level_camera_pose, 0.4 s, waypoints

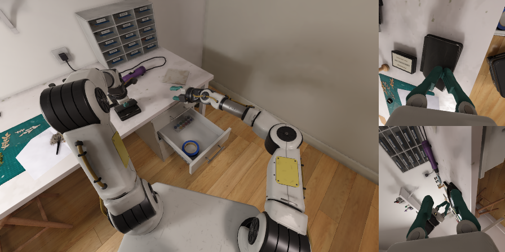R -72 505 586, -80 32 50, 21 94 -27, 35. L -311 526 540, -12 94 31, 57 32 -76, 0. Camera 957, 0 80 61, 100 0 0
R482626397420532550521594473035 L422631385488594531557532424000

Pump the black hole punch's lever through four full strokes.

R482626396420532550521594473035 L423635385488594532557533424000
